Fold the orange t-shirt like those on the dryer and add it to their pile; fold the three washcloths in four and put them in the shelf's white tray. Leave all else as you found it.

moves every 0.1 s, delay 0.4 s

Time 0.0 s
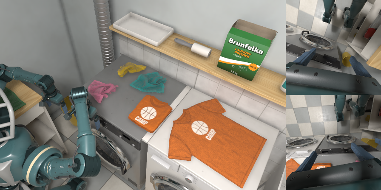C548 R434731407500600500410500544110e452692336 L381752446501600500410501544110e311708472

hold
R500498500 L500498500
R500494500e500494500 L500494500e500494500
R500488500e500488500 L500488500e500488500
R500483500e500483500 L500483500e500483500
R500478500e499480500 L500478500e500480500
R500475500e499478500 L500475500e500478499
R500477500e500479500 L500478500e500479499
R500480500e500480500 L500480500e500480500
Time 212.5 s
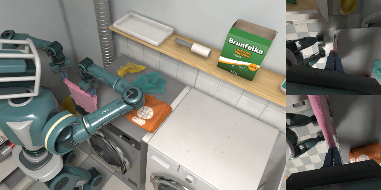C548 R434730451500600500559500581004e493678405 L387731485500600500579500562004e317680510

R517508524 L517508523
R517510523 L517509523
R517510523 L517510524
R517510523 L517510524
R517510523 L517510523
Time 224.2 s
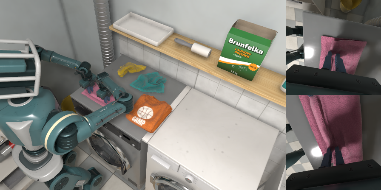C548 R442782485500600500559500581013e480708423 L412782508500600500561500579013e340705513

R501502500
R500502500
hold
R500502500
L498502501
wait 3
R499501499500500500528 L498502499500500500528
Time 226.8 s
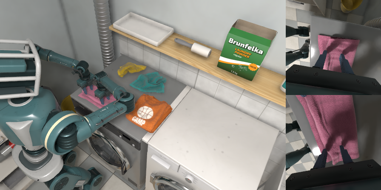C548 R440779482500600500559500581041e481706422 L410778505500600500562500579041e338703513

R500499500
hold
hold
R501500500500500500493 L500500500500503500493
R502500499 L499500500500506500500
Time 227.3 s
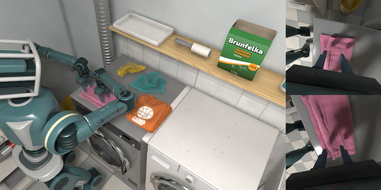C548 R440772482500600500559500581041e482702422 L409771505500600500562500579041e337700514

R503500497500500500495 L498500500500509500493
R504501497 L497501501500512500500
R505501497 L497501501500515500493
R505501496 L497502501500517500500
R504501496 L496502500500517500500
R504501496 L496501500500517500500
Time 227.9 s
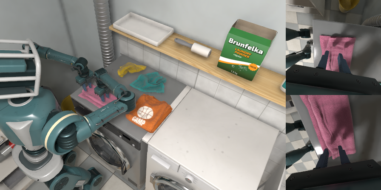C548 R441772482500600500559500581032e483702421 L409771505500600500568500573030e336700514

R504501496 L497501501500517500500
R504501497 L497502501501516500500
R504501497 L497502500501516500500
R504501497 L497502500500517500500
R503501497 L498502500500517500500e500498500
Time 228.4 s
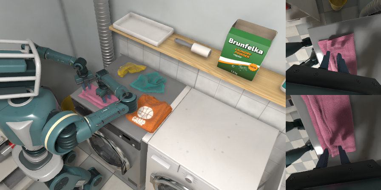C548 R444773480500600500559500581032e485702419 L407772505500600500587500549023e334701514

R502501497 L498502500500517500500
R502502498 L498502501500517500500
R503502498 L497504501500516500500
R503502498 L497504501500516500500
R502502498 L497504500500517500500
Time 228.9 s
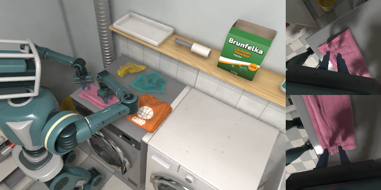C548 R446773478500600500559500581032e486702417 L406773505500600500598500520023e333700514

R501503498 L497504500500517500500
R501503499 L498505500500516500500
R501503499 L498505500500517500500
R502503499 L498506500500517500500
R501503498 L499506500500516500500
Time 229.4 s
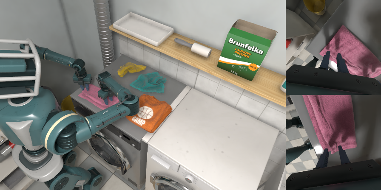C548 R447774477500600500559500581032e487703416 L404775506500600501599500487023e332701514

R501503499 L500505500500514500500e503499500
R501502499 L500503500500510500500e503498500
R501501500 L499502501500507500500
R500501500
hold
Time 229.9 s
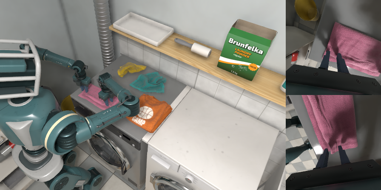C548 R448776476500600500559500581032e488704415 L403778506500600500590500457023e332702513

hold
hold
R500501499 L500501499
R500504499
R500507499 L500502499
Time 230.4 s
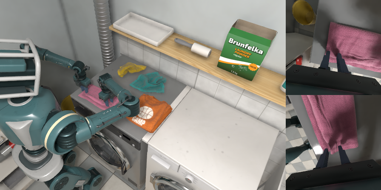C548 R448777476500600500559500581032e488704415 L403779506500600500585500447023e332701513

R500508499 L500503500
R500509499 L500504500
R500510499 L500504499500500500497
R500508499 L500503499500500500509
R500504500
hold
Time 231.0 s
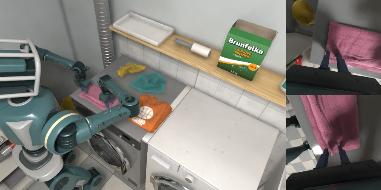C548 R448779475500600500559500581032e488705415 L403780506500600500585500447023e332702513

hold
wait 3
R500500500500500500496 L500501500
L500502500
R499501499500500500496 L500502500
L500502501
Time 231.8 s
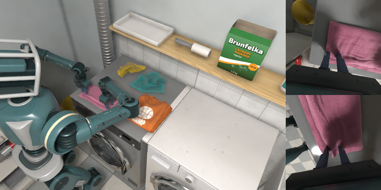C548 R448782475500600500559500581032e487707415 L403781505500600500585500447022e332702513

R500500499500501500496 L500502501
R500500500 L500502500
R500500500500500500496 L500502500
L500502500
R499500500500500500496 L500502500
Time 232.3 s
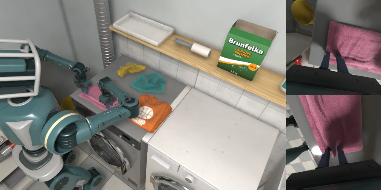C548 R448782475500600500559500581021e487707415 L403782506500600500585500447022e332703513

hold
R500500500500500500497
hold
R500500500500500500497
hold
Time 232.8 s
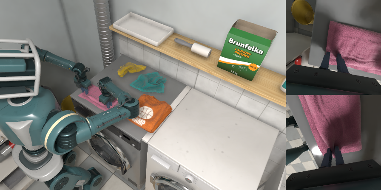C548 R447782475500600500559500581013e487707414 L403782506500600500585500447022e333703513

hold
hold
R500500500500500500497 L500502500
hold
hold
R501501500500500500505 L500502500
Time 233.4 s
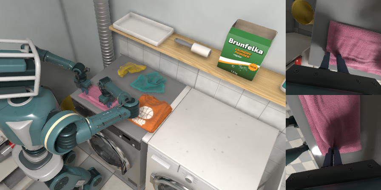C548 R447782475500600500559500581005e487707414 L403782506500600500585500447022e333703513

hold
R500500500500500500505
hold
hold
hold
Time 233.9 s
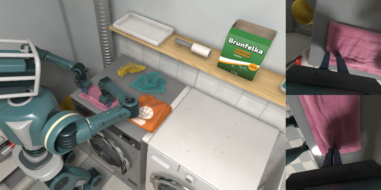C548 R447782475500600500559500581005e487707414 L403782506500600500585500447022e333703513

hold
L500502500500500500497
hold
L500503500
L500503500500500500497
hold
L499502500500500500497
hold
L500503500500500500497
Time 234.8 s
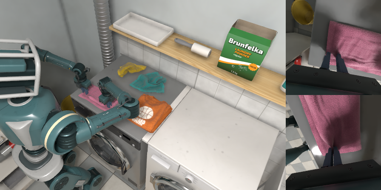C548 R447782475500600500559500581005e488707414 L403782506500600500585500447017e333703513

hold
L499503500500500501497
hold
L499502500500500500497
hold
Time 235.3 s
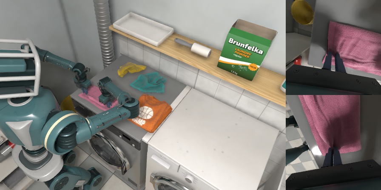C548 R447782475500600500559500581005e488707414 L403782506500600501585500447012e333703513

L499503500
hold
hold
hold
hold
hold
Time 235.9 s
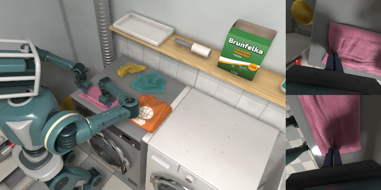C548 R447782475500600500559500581005e487707414 L403782506500600501585500447003e333703513

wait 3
R500499500 L499501500499500501497
R500497500 L498498500
R499495499 L497495499500500500500
R498494498 L496492497500500500505
R497494496 L494492495
R497495494 L493493492500500500505
R496497494 L492495491
R496499494 L492497492
R496500495 L494499494
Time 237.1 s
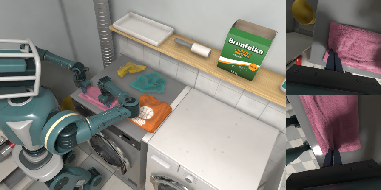C548 R447781474500600500559500581005e488706414 L402780505500600500585500447002e331702513

R498500497 L496500496
hold
hold
L500501500
hold
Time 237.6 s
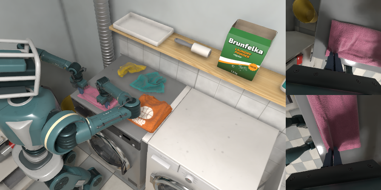C548 R445779471500600501559500581005e489705413 L398778501500600500585500447002e328701513

hold
hold
R499501499 L500501499
R499502499 L499502498
R499504498 L498504498
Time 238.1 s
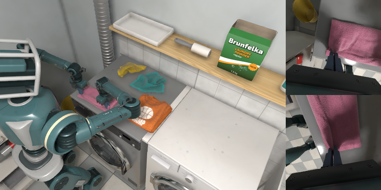C548 R445779471500600500559500581005e489705413 L398778500500600500585500447002e327701513

R498505498 L498506497
R498506497 L498507497
R498506497 L499506497
R499504498 L499505497
R499503499 L499504498
hold
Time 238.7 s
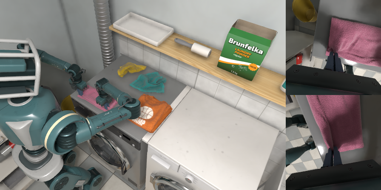C548 R444781470500600500559500581005e489706413 L397780499500600500585500447002e327702513

hold
hold
L499501500500500500522
hold
hold
hold
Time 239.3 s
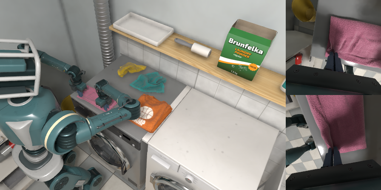C548 R443782469500600501559500581005e489707413 L397782498500600500585500447002e327703513

hold
hold
hold
hold
hold
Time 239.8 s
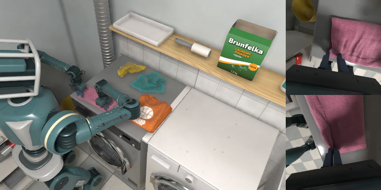C548 R443782469500600500559500581005e489707413 L396782498500600500585500447024e327703513

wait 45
R500500500500500500525
hold
hold
hold
hold
hold
hold
hold
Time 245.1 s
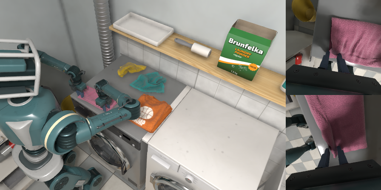C548 R443782469500600500559500581029e489707413 L397782498500600500585500447024e327703513

R501496500 L500497500500500500522
R501490500 L500493500
R500483500 L501488500
R501477500 L501484500
R503473498 L503483500
R505473495 L505484499500501500500
R508474492 L508485499
R511475489 L510486500
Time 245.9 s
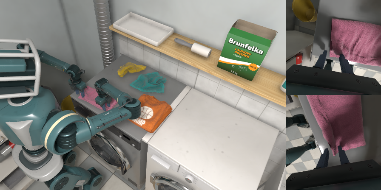C548 R444780469500600500559500581030e489705412 L397780498500600500585500447040e327702513

R512477486 L511487499
R514479485 L512489499
R515481483 L514490499500501500500
R516482483 L514490500
R515484483499500500500 L514491499
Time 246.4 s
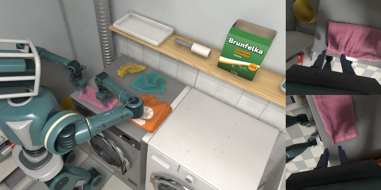C548 R446765467500600501559499581030e493698407 L399771498500600500584500446046e329699513

R514487485 L513493499
R510491488 L510495500
R507494492 L506497500
R504497496 L503498500
R501499499
